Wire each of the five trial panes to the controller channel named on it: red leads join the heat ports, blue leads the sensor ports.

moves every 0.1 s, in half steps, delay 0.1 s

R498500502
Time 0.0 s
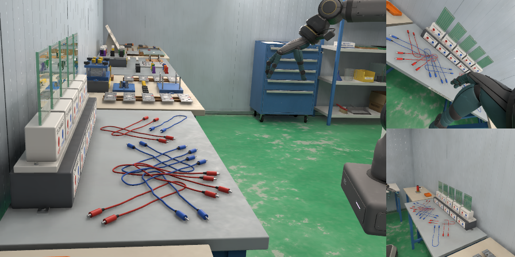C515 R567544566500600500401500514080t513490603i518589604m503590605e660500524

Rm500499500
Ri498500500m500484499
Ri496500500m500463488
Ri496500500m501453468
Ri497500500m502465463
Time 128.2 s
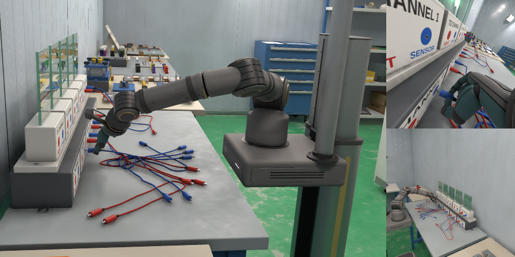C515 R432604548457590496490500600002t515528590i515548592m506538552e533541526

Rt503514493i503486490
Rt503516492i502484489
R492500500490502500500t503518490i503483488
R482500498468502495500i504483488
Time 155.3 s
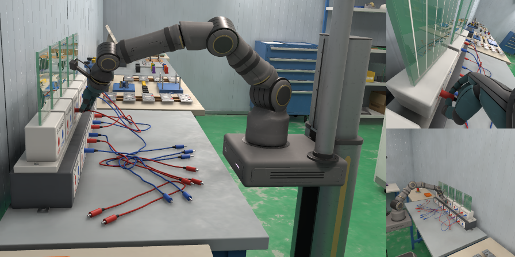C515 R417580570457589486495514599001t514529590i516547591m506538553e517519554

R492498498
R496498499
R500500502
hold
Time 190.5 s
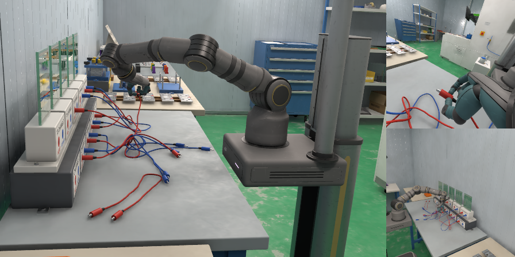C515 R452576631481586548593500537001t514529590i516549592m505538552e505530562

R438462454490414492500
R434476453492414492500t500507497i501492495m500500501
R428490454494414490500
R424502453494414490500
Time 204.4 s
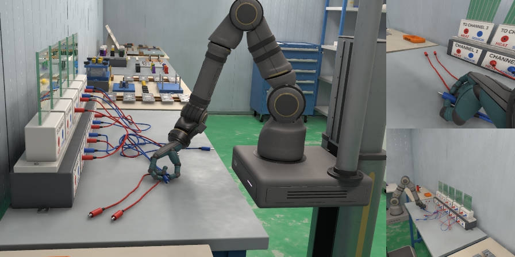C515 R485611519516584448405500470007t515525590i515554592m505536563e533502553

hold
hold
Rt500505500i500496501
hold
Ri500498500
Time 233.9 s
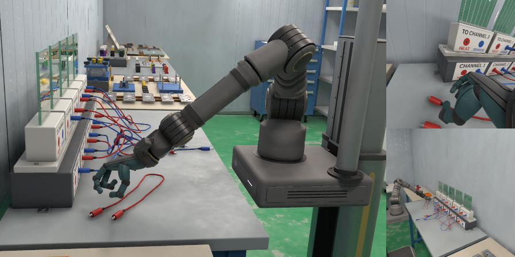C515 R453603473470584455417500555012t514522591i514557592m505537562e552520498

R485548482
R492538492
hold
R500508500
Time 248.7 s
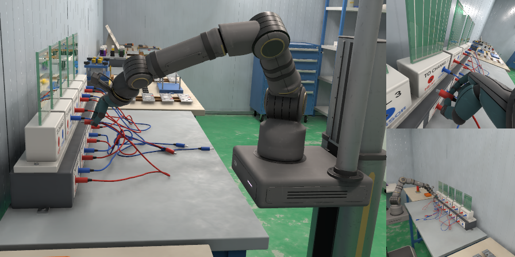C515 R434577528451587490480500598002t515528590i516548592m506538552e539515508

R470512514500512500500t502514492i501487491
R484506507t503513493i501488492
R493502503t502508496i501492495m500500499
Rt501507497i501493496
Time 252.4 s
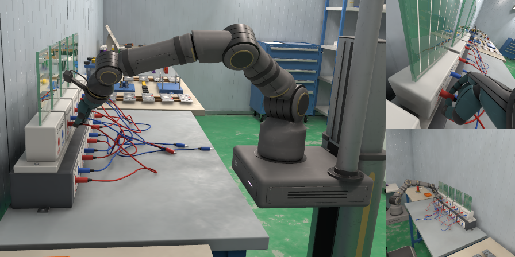C515 R423580530456588482491516598001t514528590i516547591m506538553e525521513

R490500498494498499500
R488500497536498506500
R489500495561498509500
R489498495559500509500t505518490
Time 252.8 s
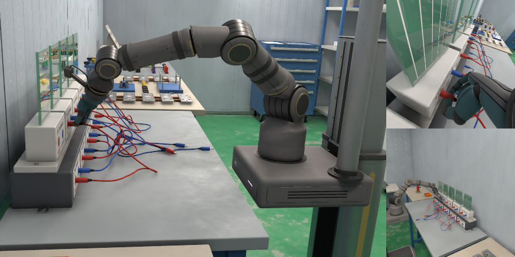C515 R423580530457588479491519598001t514528590i516547591m506538553e524519517

R488498497540500507500
R490500498
R496500499
R498500502502498500500
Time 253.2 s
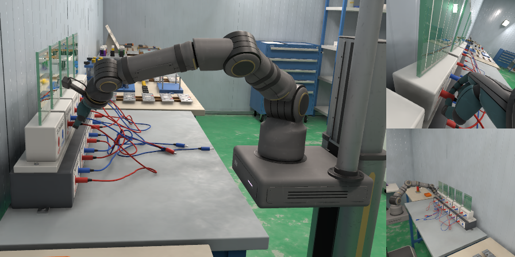C515 R423580530454589499491497600001t514529590i516547591m506538553e525525509

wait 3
Rt504514493i503487492
R498500500t501505498i501495498
Rt500499500i500500501
R500498500t500499500i500501500
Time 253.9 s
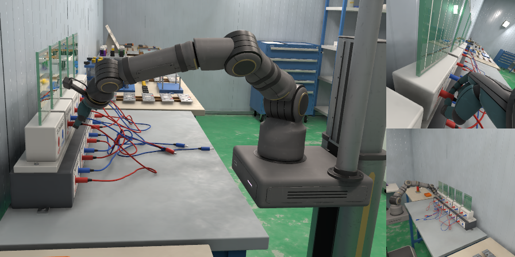C515 R423580530454589499491497599002t514528590i515548592m506538553e526525509

R504490501t500498500i500501499
R510474502t500498500i500502499
R523450505t500494501i499506499m500500501
R536432506t500496500i499507500m500499505
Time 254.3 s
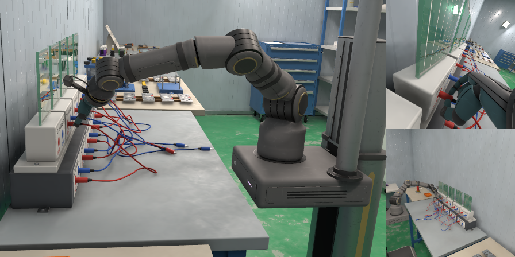C515 R424578530454589499490496599006t514525590i515550591m506538553e527524509

R539428509t500498500m500498506
R535436508m500499506
R525456507m500500505
R515474505
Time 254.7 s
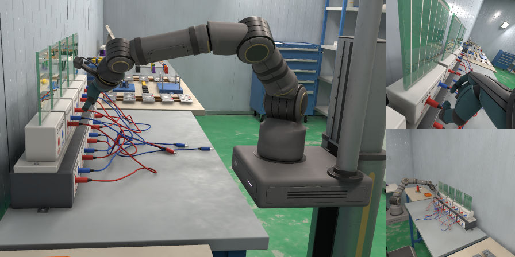C515 R430567531454589499490496599012t514522590i514557591m506536559e533517510

hold
hold
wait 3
B500500499
B500500498
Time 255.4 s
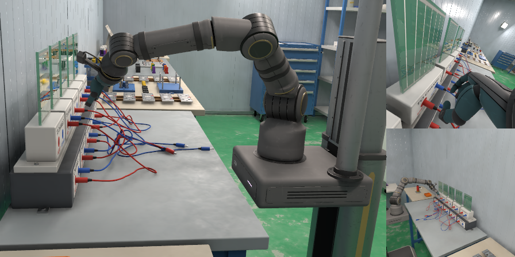C515 R431565532454589499490496599012t514522590i514557591m506537562e535515511

hold
hold
hold
R501498504498490500500t501505500i501495500
R504496509498478498500
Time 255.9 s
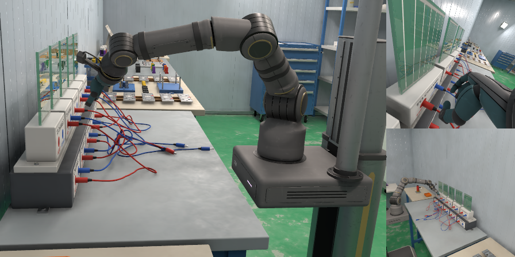C515 R431565532454589499491496600012t514522590i514557591m506537562e535515511

R510494521493458494500i500495500
R517496532490440492500t500502500i500495500
R525500546486428487500i501495500
R531504554485420482500t500501500
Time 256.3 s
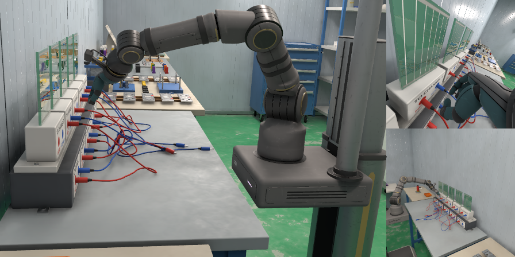C515 R433564535459590485467501595003t515527590i515550592m506537562e541505521

R535508557486416481500t500502500i500498500
R536508559488414481500t500503500
R538510561492412482500t500499500
R540514562496410483500t500504498i501495498m500500499
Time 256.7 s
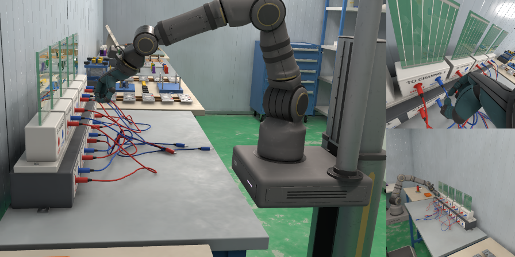C515 R439566542478591466434512574001t515529590i515547592m506537562e543498537

R540520562499408487500t500502500i500500501m499500501
R542526562498408489500t500505498i500497498m499500500
R541532564497408493500t500501501i500502501m500500501
R544536563497408497500
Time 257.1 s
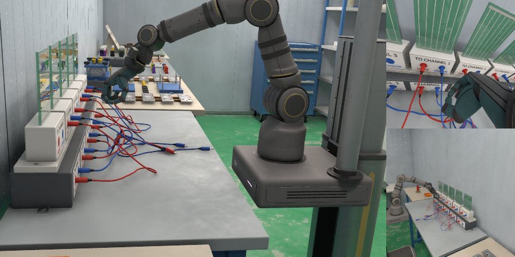C515 R447570553508591460406520527000t515532589i516545591m505536562e540499549

R546542563496408501500
R546546563493408505500
R546550561490408506500
R546554561487410505500
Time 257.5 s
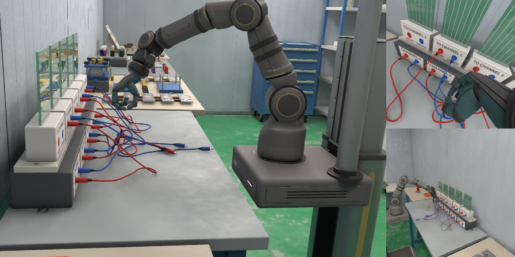C515 R454576562525591466404521484000t515532590i516547592m505537562e534502554

R546556559483410504500
R547560557479412504500
R547562557477412501500
R546566553476414499500
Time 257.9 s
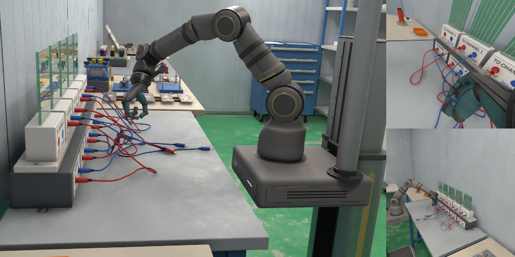C515 R462585572538589475424515437000t515532591i516547592m505537562e524510564

R543566548476416497500
R540566541477420495500
R532556530483432494500
R524546520489444495500e465568509
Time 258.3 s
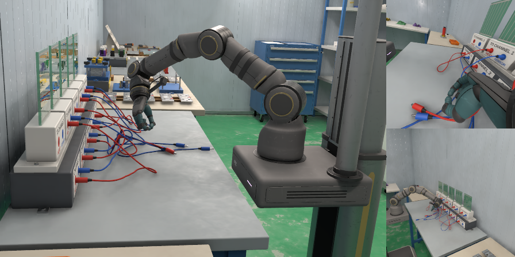C515 R470595580549586484462504408000t515532591i516547592m505537562e514525573

R516530510495462497500
R509516504497476497500
R504506501
hold
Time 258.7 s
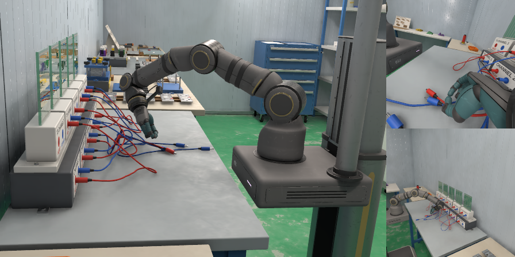C515 R473601583554584493487500401000t515532591i516547592m505537562e510534574

hold
R500500500
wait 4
R500500498
hold
hold
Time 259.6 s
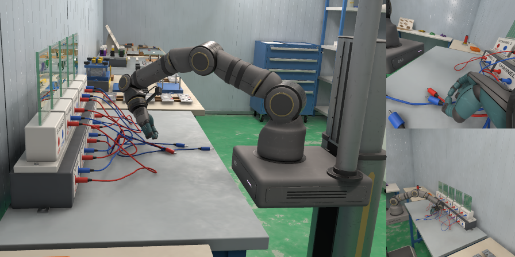C515 R474602583554584493489500401000t515532591i516547592m505537562e510535574

hold
Rt500497500i499503500
Rt500492500i499508500
Ri499508500
hold
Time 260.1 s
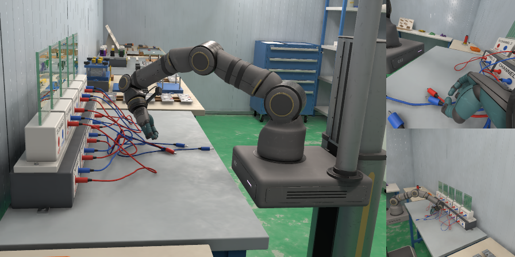C515 R474602583554584493489500401001t515529590i515550592m506537562e510535574

hold
hold
R502500498
R511500494500504500500
R523502489500510500500
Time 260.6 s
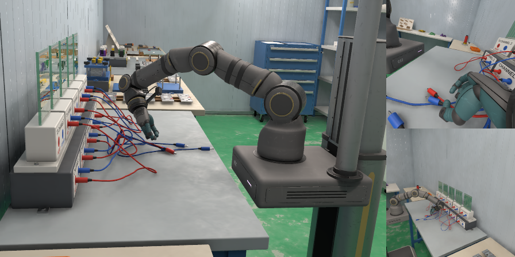C515 R474602583554584493489499401009t515524590i515555592m506537562e510535574

R539506482500524500500
R548510478502536500500
R554518477502546500500
R552526477500546500500
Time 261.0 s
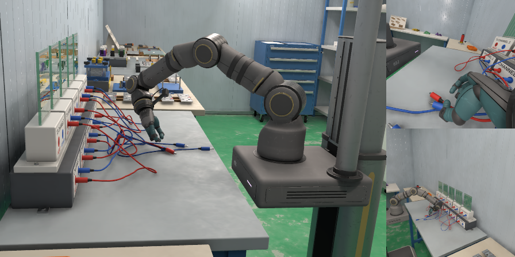C515 R480603580553584487475500403009t515524591i515555592m506537562e515525573

R545538479500534500500
R537544481
R523538487
R512528492i500499500
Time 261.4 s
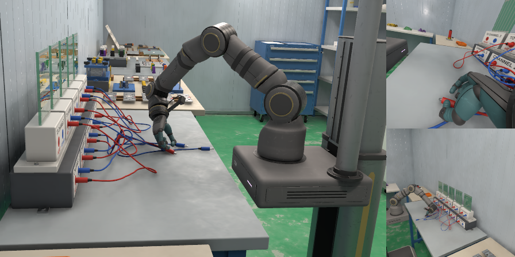C515 R486608577549584477458500409009t515524591i515555592m506537562e517521573

R504516499t500503499i500496499m500500499
R502508502t500507497i501493497m500500497
Rt501510496i502491495
R502502502t499500500i500502501m500500502
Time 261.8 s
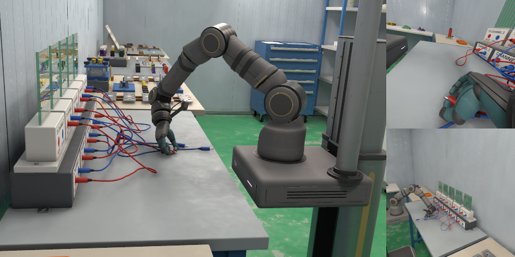C515 R488612576549584477458500409006t515525590i515552591m506537560e517522573

hold
Rt499500500i499499501
Rt500505498i501493497m500500499
Rt501509496i502490495m500500498
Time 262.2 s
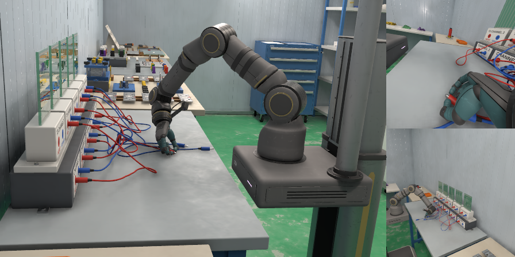C515 R488612576549584478458500409006t515526590i515552591m506537560e517521573

Rt501508497m500500497
Rt501509497i501493497
Rm500500498
Ri501492497m500500497
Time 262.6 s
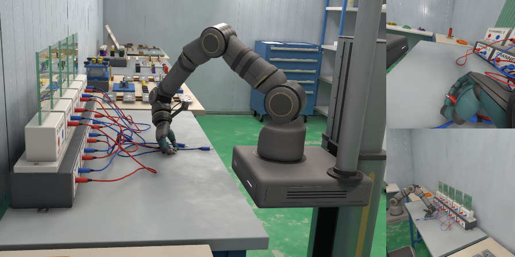C515 R488612576549584477458500409002t515528589i516549590m506537558e517522573

Ri502491496
Rt500506497i501493496m500500498
Rt500508497i501492496m500500498
Ri501491495
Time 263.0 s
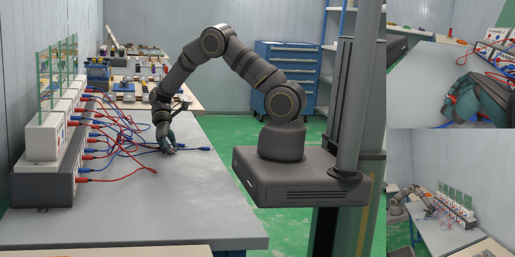C515 R488612576549584477458500409001t515528589i516549591m506537555e517522573

R499500494m500501498
R500500482
R501498467
R502498455
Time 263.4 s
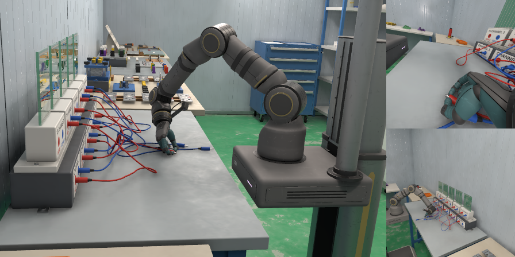C515 R488612575549584477458500409002t515528590i515549591m506538552e517521573

R501500457t501507497i502493496
R501500467t501503499i501496498
R500502480t500502499i500498499
Rt499500500i499500500
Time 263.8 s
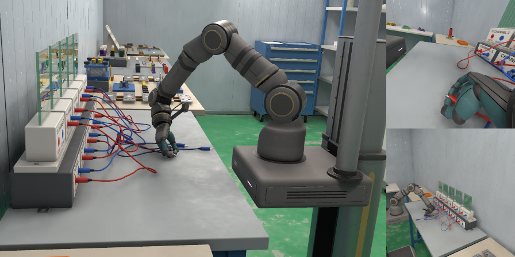C515 R489612569549584477458500409002t515528590i516549591m506538552e518519570

Rt500499500i500501500
Rt500498500i500502500
Rt500498500i500503500
R500500500t499497500i499504500
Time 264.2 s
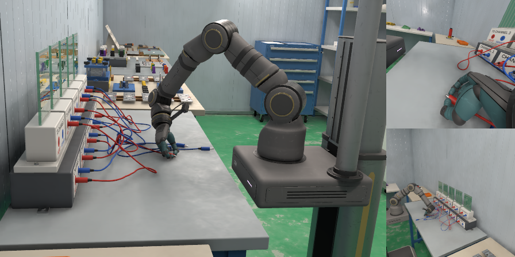C515 R489612568549584477458500409005t515526590i515550591m506538552e518519570

hold
Rt500499500m500499504
R493500505t500500501i500502500m500498506
R484500509i500501500m500499507
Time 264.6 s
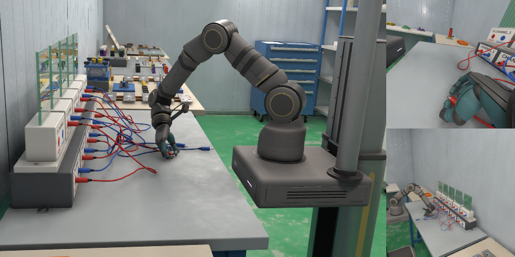C515 R489612568549584477458500409009t514524590i515554591m506537554e518519570

R477500511m500500505
R475500511m500500504
R482500508
hold
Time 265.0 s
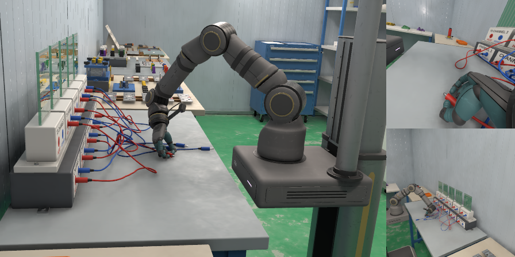C515 R485612569549584477458500409009t514524591i515555591m506536561e516521571

hold
Rm499500501
Rt500505500i500495500
hold
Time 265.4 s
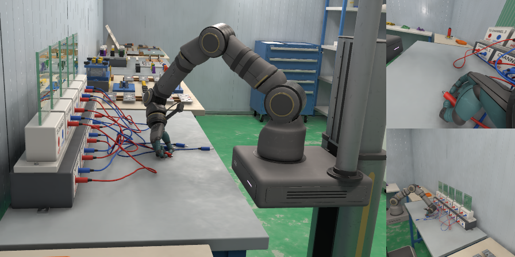C515 R484612570549584477458500409009t514524591i515554591m505536562e516521571

Rt500499500
Rt500498500i500499500
Rt501503498i501496498m500500499
Rt501508496i501493496m500500497
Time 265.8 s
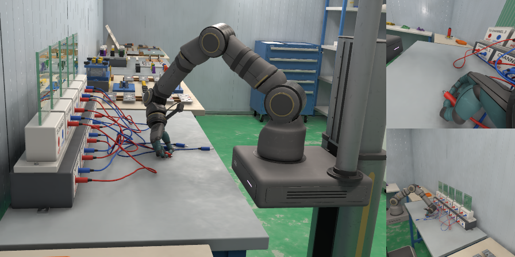C515 R484612570549584477458500409006t514524591i515551592m505536562e516521571

Rt501510495i502491495
Rm500500497
Rt501510496m500500497
Rt501508497i501494497
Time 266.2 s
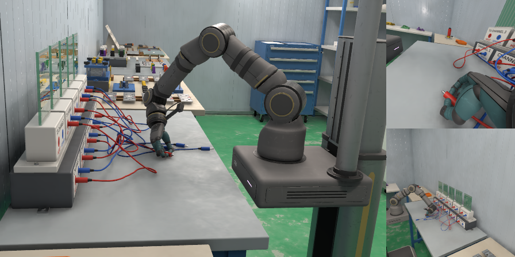C515 R484612570549584477458500409003t515527589i516549591m505537559e516521571

Rt500505499i500495498m500500498
Rm501500498
Rt500502500i500497499m501500498
Rm500500498
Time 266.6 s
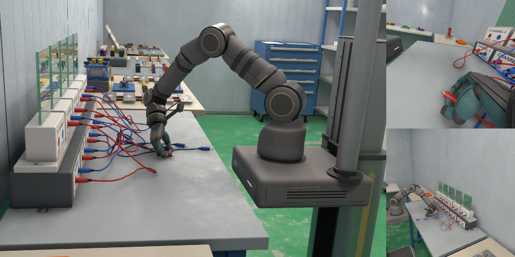C515 R484612570549584477458500409002t515528590i515549591m505537556e516521571

hold
Rt500501499i500499499m500500501
R498498500t500500499i500501500
Rt500499500
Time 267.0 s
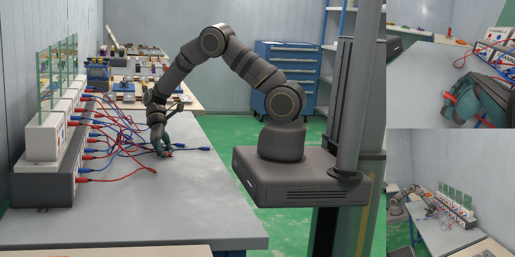C515 R484612570549584477458500409003t514527590i515549591m505537554e516521571

Rt500498500i500502500
Rt500497500i500502500
Ri500503500
hold
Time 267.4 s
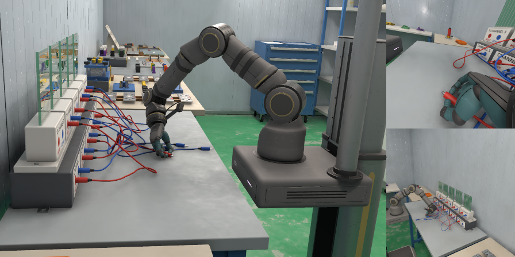C515 R484612570549584477458500409006t514525590i515552592m506537556e516521571

R500498500i499502500m500500503
R500492500m500500505
R500488502500504500500m500500505
R492488508500514500500t500500501
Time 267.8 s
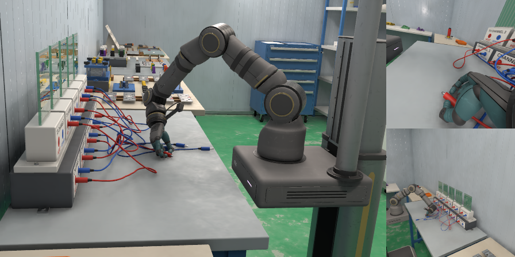C515 R484611570549584477458500409009t514524590i515554592m506536558e516521571

R487494514500524500500m500500502
R487506512e497504503
R492514507500512500500
hold
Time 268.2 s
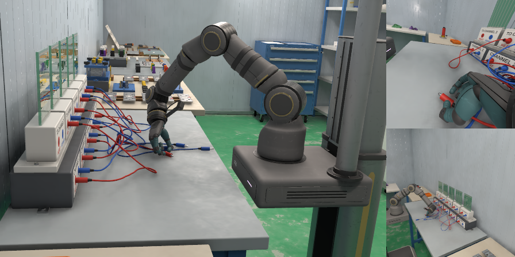C515 R483610571547584473450500414009t514523591i515554592m506536562e517520572

R500508500500502500500
R500502500
Rt500504500i500497500
Rt501505500i501495500
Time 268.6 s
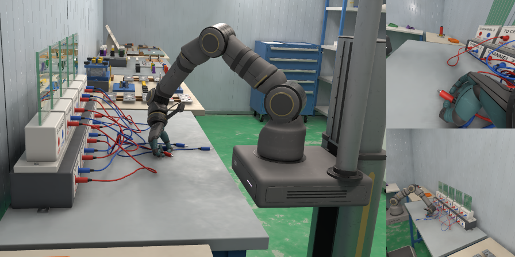C515 R483612571547584472448500415009t514523591i515554592m506536562e516521572

Ri501495500
Rt500503500i501495500
Rt500499499i500498499
Rt500503497i501495497m500500499
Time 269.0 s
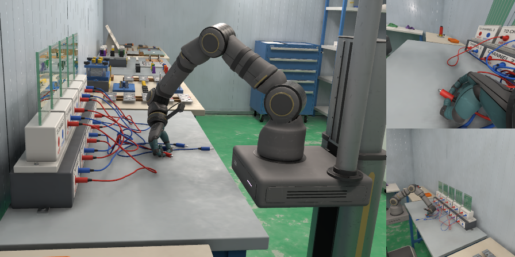C515 R482612571546584472448500415003t515527591i515550592m506536562e516521572

Rt500507496i501492495m500500497
Rt501509496
Rt501510496i501491496m500500497
Ri502491496m500500497
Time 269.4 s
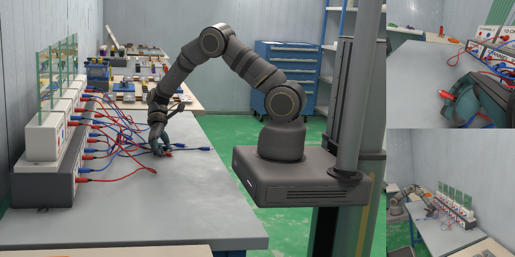C515 R483612571546584472448500415002t514528589i515548591m506536559e516521572

hold
Rm500500497
hold
hold
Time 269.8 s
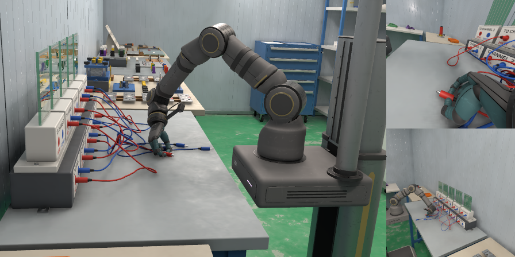C515 R482612571546584472448500415001t514528590i517548592m506537556e516521572

R502490498500502500500t502511495i501489494m500501498
R509478498500504500500t503515492i502486490
R517454496500510500500
R527432489500516500500t503517491i503485490
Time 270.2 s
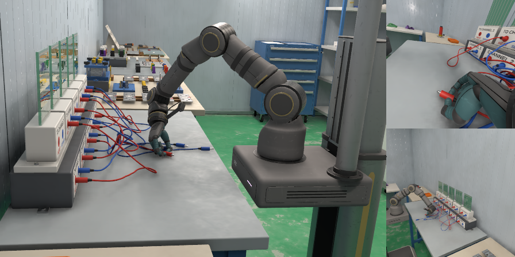C515 R483611571546584471447500415001t514528590i515548591m506537554e517520571

R531408478500524500500m500500499
R530392466500530500500
R516388446500538500500i503484490
R495394429498542500500
